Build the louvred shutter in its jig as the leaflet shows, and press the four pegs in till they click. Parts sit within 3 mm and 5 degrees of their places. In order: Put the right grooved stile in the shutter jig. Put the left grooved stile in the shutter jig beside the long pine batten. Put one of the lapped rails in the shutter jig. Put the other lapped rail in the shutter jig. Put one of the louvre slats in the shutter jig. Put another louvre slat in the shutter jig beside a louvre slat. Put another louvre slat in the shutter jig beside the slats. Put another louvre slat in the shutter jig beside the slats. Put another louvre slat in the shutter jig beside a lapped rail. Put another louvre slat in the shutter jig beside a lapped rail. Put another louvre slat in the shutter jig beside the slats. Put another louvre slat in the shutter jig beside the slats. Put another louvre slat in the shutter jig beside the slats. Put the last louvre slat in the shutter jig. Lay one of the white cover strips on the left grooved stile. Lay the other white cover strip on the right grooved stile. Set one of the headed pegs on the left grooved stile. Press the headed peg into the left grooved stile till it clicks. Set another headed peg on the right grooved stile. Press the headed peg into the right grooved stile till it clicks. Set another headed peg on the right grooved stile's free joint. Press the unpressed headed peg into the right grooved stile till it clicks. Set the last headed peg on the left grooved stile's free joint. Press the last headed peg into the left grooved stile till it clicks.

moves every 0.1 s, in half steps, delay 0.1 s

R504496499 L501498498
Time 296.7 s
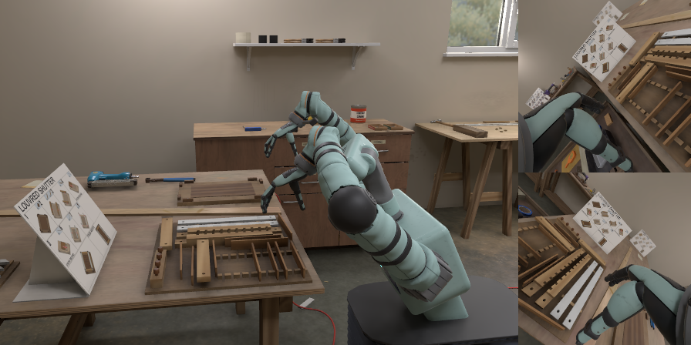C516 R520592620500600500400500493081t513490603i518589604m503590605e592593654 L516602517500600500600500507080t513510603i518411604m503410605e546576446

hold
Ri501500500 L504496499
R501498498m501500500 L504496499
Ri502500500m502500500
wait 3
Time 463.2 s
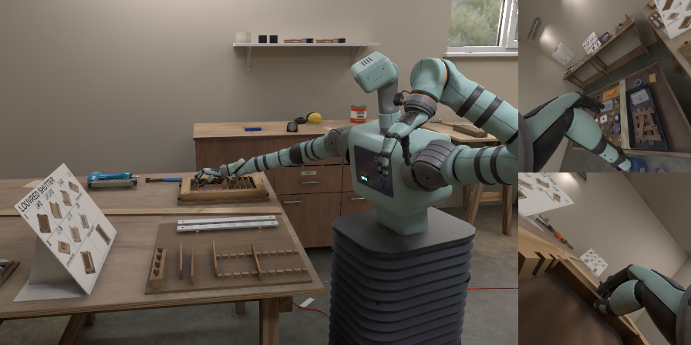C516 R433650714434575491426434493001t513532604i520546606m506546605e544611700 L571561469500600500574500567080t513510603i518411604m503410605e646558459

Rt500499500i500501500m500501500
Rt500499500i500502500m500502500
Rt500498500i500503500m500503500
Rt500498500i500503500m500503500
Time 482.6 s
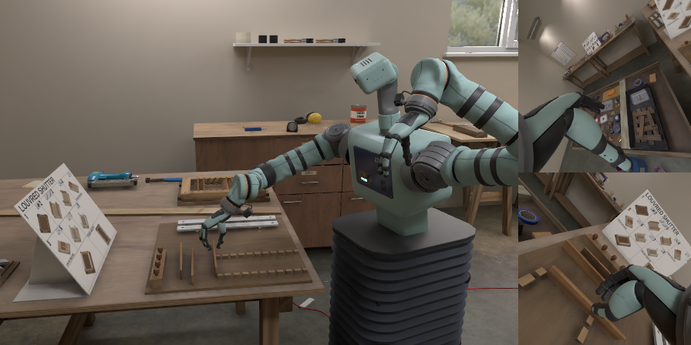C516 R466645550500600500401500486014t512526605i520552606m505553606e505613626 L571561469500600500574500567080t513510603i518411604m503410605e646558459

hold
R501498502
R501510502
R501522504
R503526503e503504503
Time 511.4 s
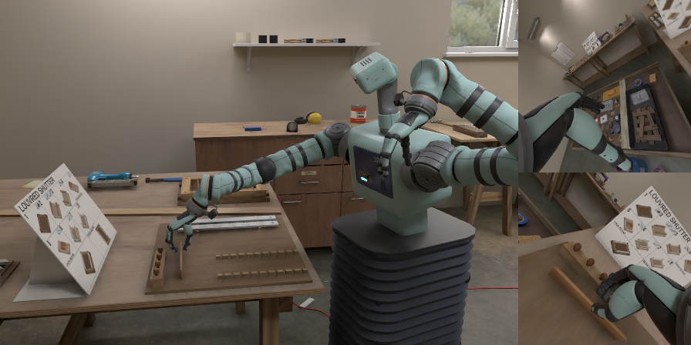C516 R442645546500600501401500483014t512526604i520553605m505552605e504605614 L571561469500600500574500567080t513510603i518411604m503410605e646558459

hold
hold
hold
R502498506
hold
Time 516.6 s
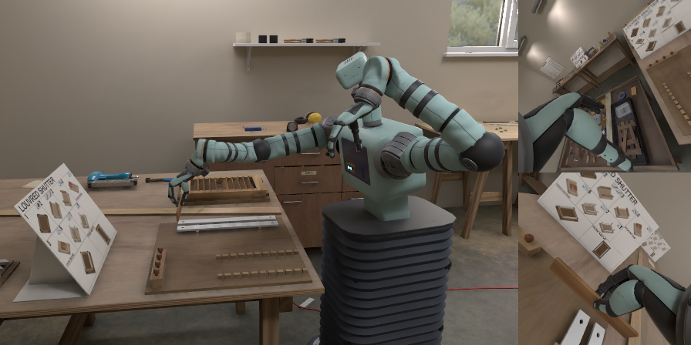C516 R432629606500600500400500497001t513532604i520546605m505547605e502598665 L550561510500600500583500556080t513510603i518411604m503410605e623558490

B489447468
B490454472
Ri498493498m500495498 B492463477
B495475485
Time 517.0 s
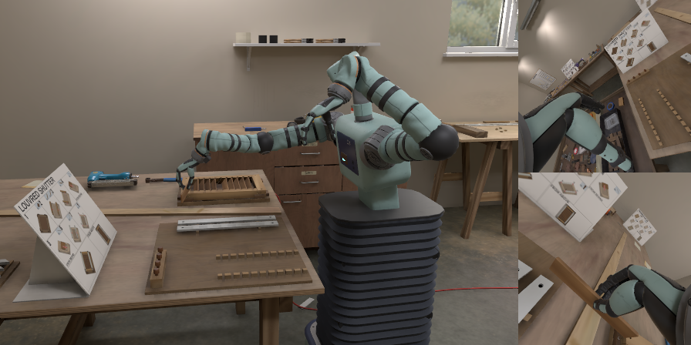C516 R432629644500600500400500506001t513532604i520546605m505547605e507598699 L540561538500600500588500548080t513510603i518411604m503410605e610558513

B498487492
hold
hold
hold
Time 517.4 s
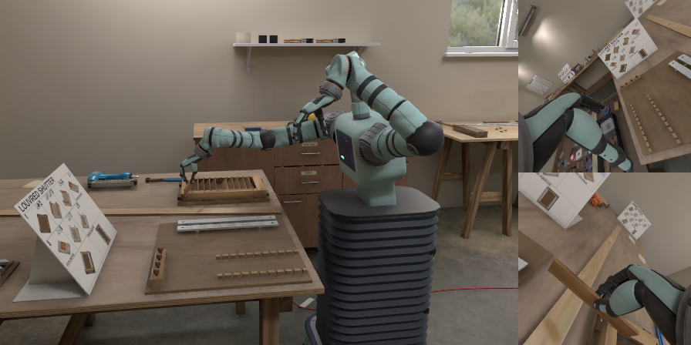C516 R432629661500600500400500510001t512532604i520546605m505547605e509598709 L536561551500600500589500545080t513510603i518411604m503410605e606558520

hold
hold
hold
hold
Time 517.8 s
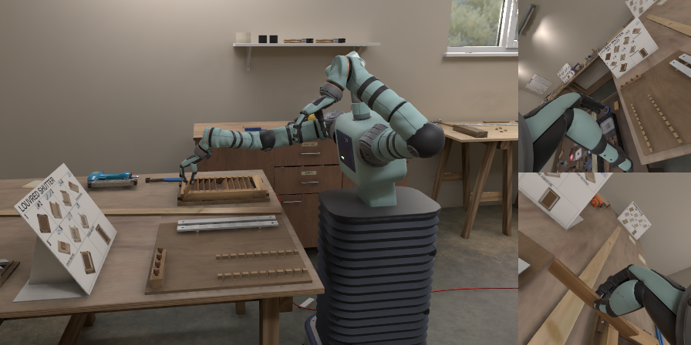C516 R432629660500600500400500510001t512532604i520546605m505547605e509598709 L536562549500600500589499545080t513510603i518411604m503410605e606558520

hold
hold
R504496505
R511496518499498504500
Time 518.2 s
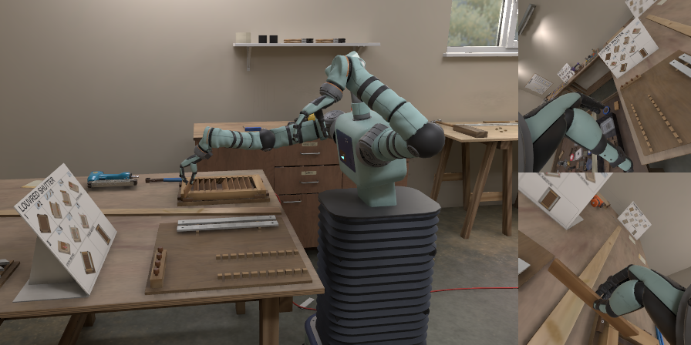C516 R432629659500600500400500510001t512532604i520546605m505547605e509598709 L536562549500600500589500545080t513510603i518411604m503410605e606558520

R522498535499496511500
R537498565498494521500
R552498591496492530500
R565498608495490535500
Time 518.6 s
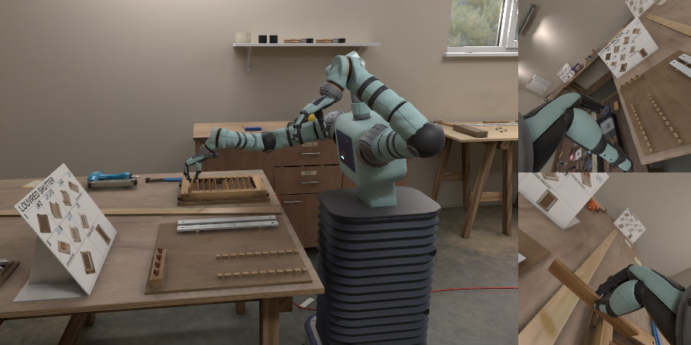C516 R436629667491600499401491507001t512532604i520546605m505547605e511603722 L536562549500600501589499545080t513510603i518411604m503410605e606558520

R570500618494490537500
R571502619494490539500
R570502618496490538500e616494634
R570502618496490538500
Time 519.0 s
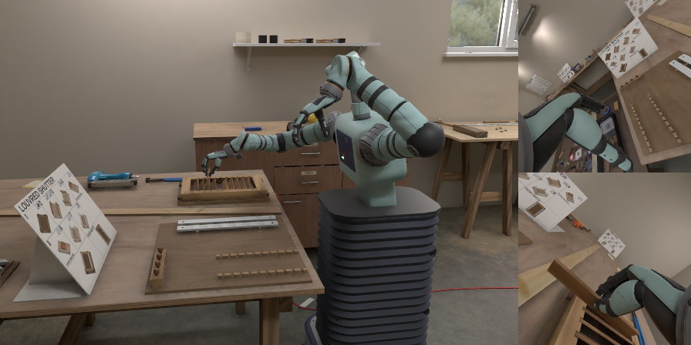C516 R450629692463593494407463501001t512532604i520546605m505547605e530610755 L537561550500600500589500545080t513510603i518411604m503410605e606558520

R566504610496490537500
R553522585497490528500
R536540556499494519500
R519544530501498510500
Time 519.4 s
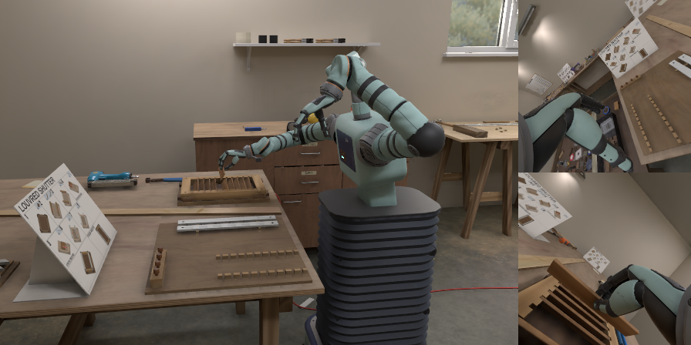C516 R463631714441580487420440495001t512532604i520546605m505547605e557606776 L537561550500600500589500545080t513510603i518411604m503410605e606558520

R507538510501498504500
R503520503501500502500
R502504501
hold
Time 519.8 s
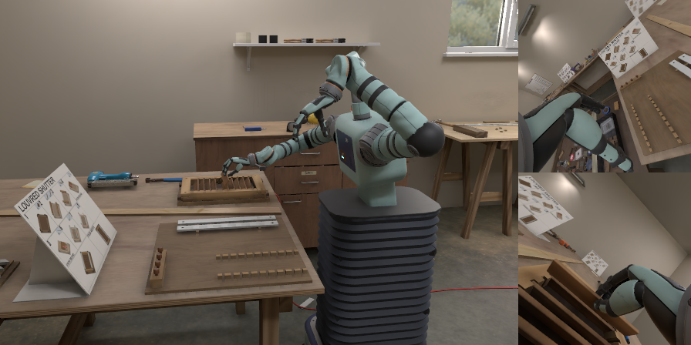C516 R465639718437577487423436494001t512532604i520546605m505547605e564612777 L536561550500600500589500545080t513510603i518411604m503410605e606558520

hold
hold
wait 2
R501496498
Rt503511496i498493497
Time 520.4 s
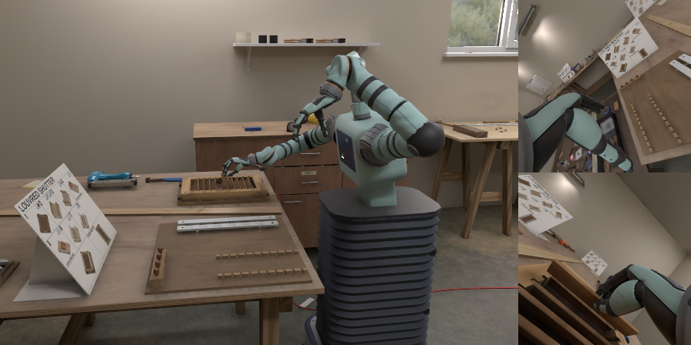C516 R465639718437577487423436494001t512532604i520546605m505547605e564612777 L536561550500600500589500545080t513510603i518411604m503410605e606558520

hold
hold
R500502500495502504500
R499506498491506507500
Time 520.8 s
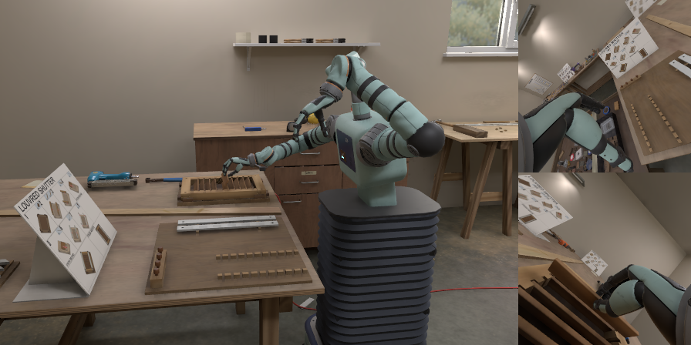C516 R465639718437577487423436494001t513532604i519546605m505547605e563612777 L537561550500600500589500545080t513510603i518411604m503410605e606558520

R498506501493506506500e503526489
R498506501
R499508498
R500510500
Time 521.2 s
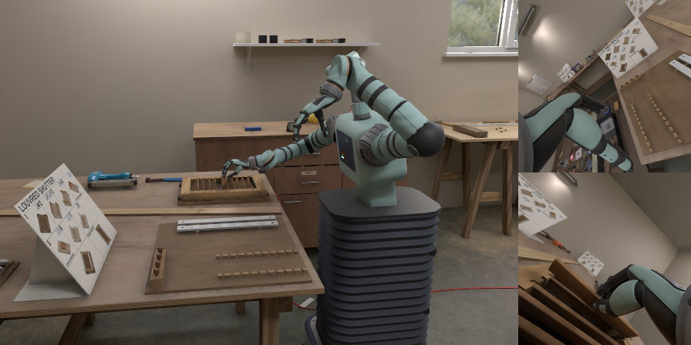C516 R464641718434574486425433500001t513532604i519546605m505546605e565617775 L537561550500600500589500545080t513510603i518411604m503410605e606558520

R501506504
R500500506
R501500504502500501500
R502502499505500503500
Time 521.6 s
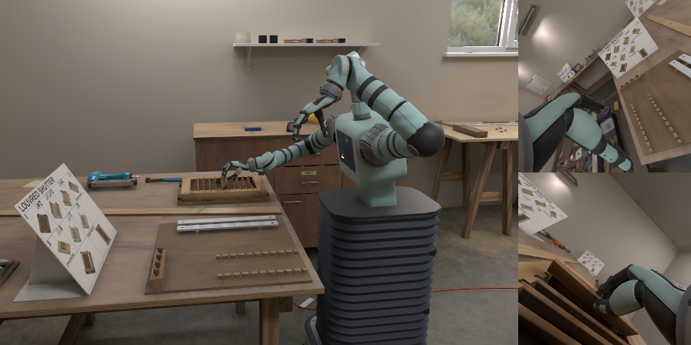C516 R463643718434574486426433500001t513532604i519545605m505547605e565618774 L537561550500600500589500545080t513510603i518411604m503410605e606558520

R501502498504502501500
R501502498504500501500
R499506498
R495508497
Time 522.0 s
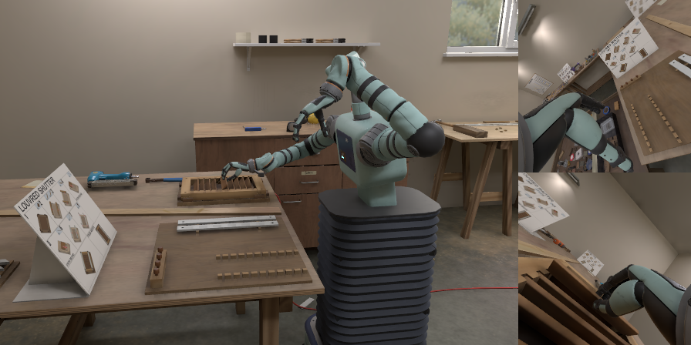C516 R463644718433573488426432498001t513532604i519545605m505547605e565619774 L536561550500600500589500545080t513510603i518411604m503410605e606558520

R489510497
R487512499
R494506500
R500500500
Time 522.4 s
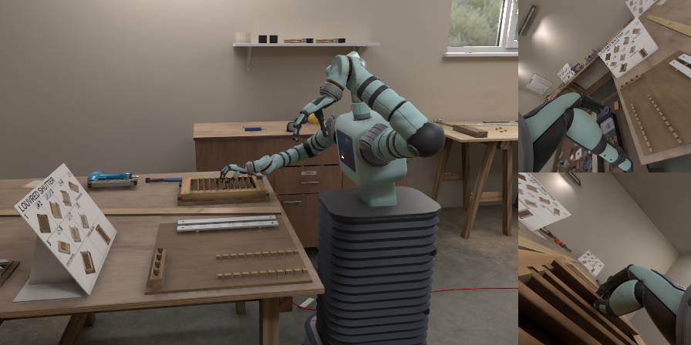C516 R461646717433573488426432497001t513532604i519545605m505547605e563622772 L537561550500600500589500545080t513510603i518411604m503410605e606558520

Rt501511496
hold
Rt501508497i500495498m500497498
R500496500t501503499i500498499m500499499
Rt500499500i500501500m500501500
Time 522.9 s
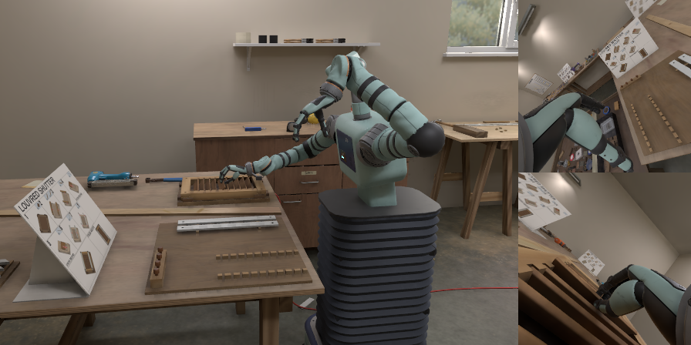C516 R461647717433573488426432497001t512532604i519546605m505547605e563622772 L537561550500600500589500545080t513510603i518411604m503410605e606558520

R500496500t500499500m500501500
R500494500t500498500i499502500m500502500
R509486502t500497500i500502500m500502500
R518478503t501494500i500506500m500505500
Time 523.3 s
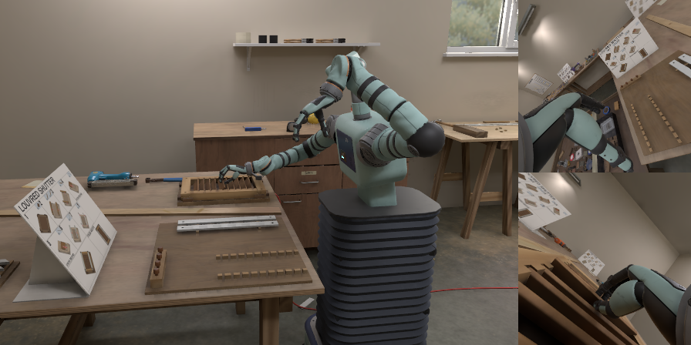C516 R460647717433574488426433497005t512530604i519547605m505548605e563622772 L537561550500600500589500545080t513510603i518411604m503410605e606558520

R521476502
R519478503
R511486503t500499500
R504494501i501501500
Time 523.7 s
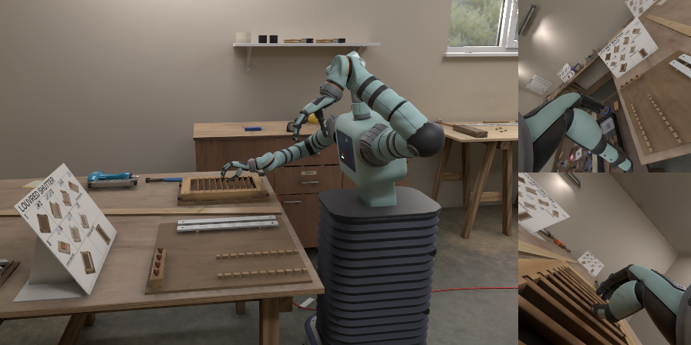C516 R464642718433573488426432497015t513525604i519552605m505553605e565619774 L537561550500600500589500545080t513510603i518411604m503410605e606558520

hold
hold
R502480499t500497500i500503500m500503500e491482507
R503462495499498498500t500492500i500509500m500509500
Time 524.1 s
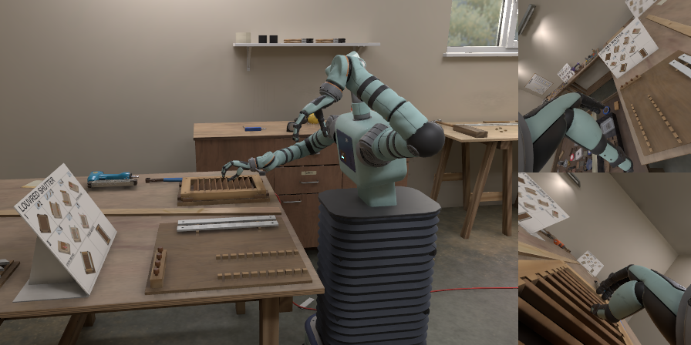C516 R464642718433573488426432497016t513525604i520553605m505553605e566618774 L536561550500600500589500545080t513510603i518411604m503410605e606558520

R505444472502488493500t500489500i500511500m500511500
R505432443505474488500
R506452409508458483500
R508478386508448477500
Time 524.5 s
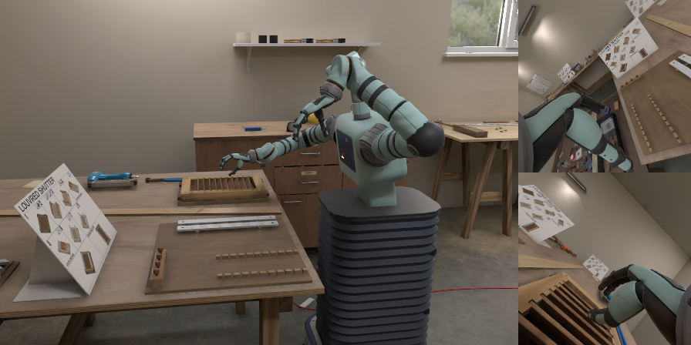C516 R465631711438577483424436489036t512515604i520564605m505564605e559607777 L537561550500600500589500545080t513510603i518411604m503410605e606558520

R507490376512444476500
R507494376514442477500
R508494373515440479500e400428441
R510492371517440481500e398422423
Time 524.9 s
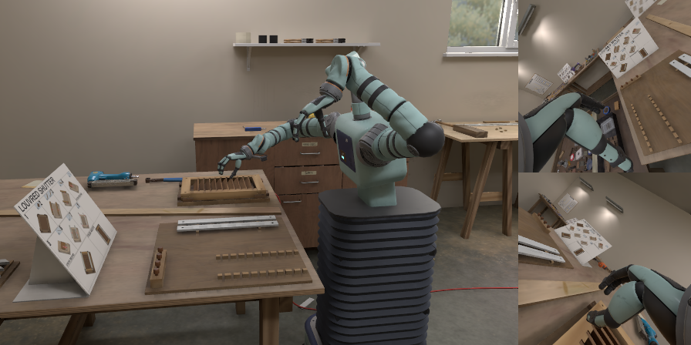C516 R467629684462588471426452452039t513513604i520565605m505565605e541595770 L536561550500600500589500545080t513510603i518411604m503410605e606558520

R510492371520440482500e401426405
R508494371523442485500e409442388
R507492369524442489500e417472372
R511492366525442493500
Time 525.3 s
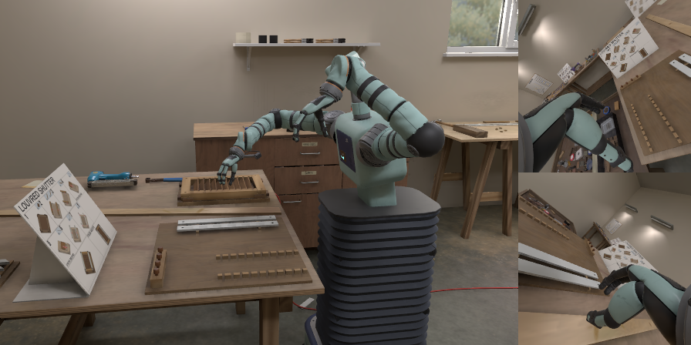C516 R469629656487596474451471418039t513513604i520565605m505565605e519580751 L536561550500600500589500545080t513510603i518411604m503410605e606558520

R513494368526442495500
R512498372524442497500
R514514386521448500500
R512536407517460501500
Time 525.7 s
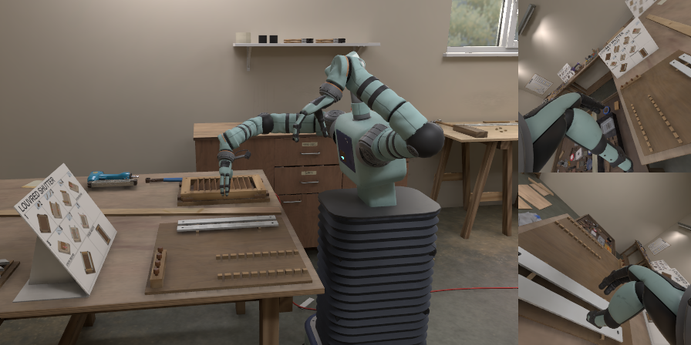C516 R471629631499599488486488402039t513513604i520565605m505565605e507582718 L536561550500600500589500545080t513510603i518411604m503410605e606558520

R509558443511476501500
R506570478505490503500
R501560498
R501540504501500502500e506520486
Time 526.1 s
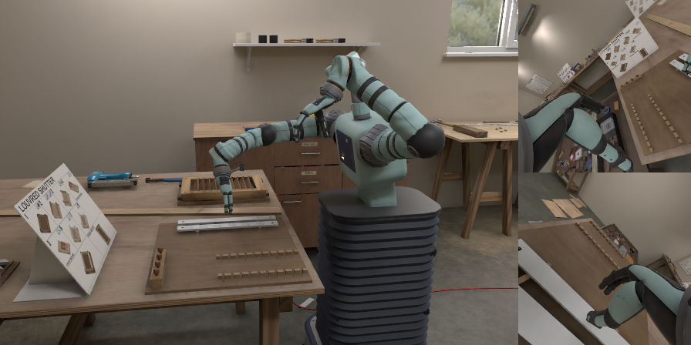C516 R473642613500600500513500401039t513513604i520565605m505565605e508590696 L537562549500600500589500545080t513510603i518411604m503410605e606558520

R502518501e503506489
R502504501
hold
hold
